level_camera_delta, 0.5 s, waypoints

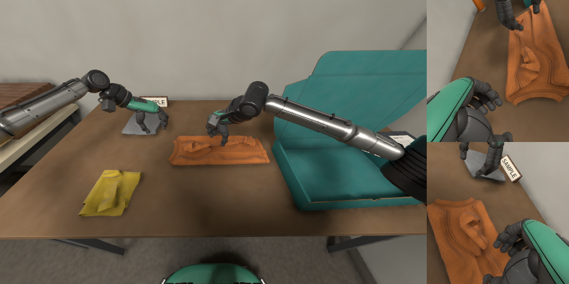R 15 357 368, -1 100 0, -61 -1 79, 44, tips 15 17 124, 21 76 125, 4 77 125, -13 77 121, -28 78 109. L -225 359 426, 0 100 0, -88 0 -47, 44, tips 15 -18 124, 21 -76 125, 4 -76 125, -13 -76 122, -28 -78 110. Base. Head 0 35. Camera 451, 0 71 70, 100 0 0

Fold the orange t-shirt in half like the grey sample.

R492500497500494500511t500493500i500507500m500506500r500507500l500507500 L504501501500503500510t500505500i500495500m500495500r500495500l500494500 B500500500
